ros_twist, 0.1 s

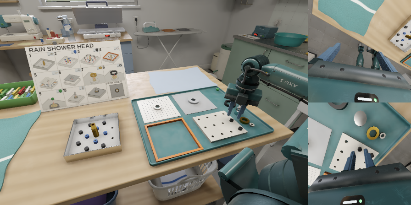R 289 -579 56, 0 -1 -100, -90 -43 0, 25. L 481 244 253, 0 0 -100, 0 -100 0, 110. Base. Head -35 36. Camera 101 -50 443, 67 -46 -59, -57 -82 0

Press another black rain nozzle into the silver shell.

right_twist: {linear: {x: 0.001, y: 0.001, z: -0.068}, angular: {x: 0.00, y: 0.00, z: 0.00}}
right_gripper: {position: 0.025}
left_twist: {linear: {x: 0.000, y: 0.000, z: 0.000}, angular: {x: 0.00, y: 0.00, z: 0.00}}
left_gripper: {position: 0.110}
cmd_vel: {linear: {x: 0.000, y: 0.000}, angular: {z: 0.00}}
head: {pan: 0.00, tilt: 0.00}
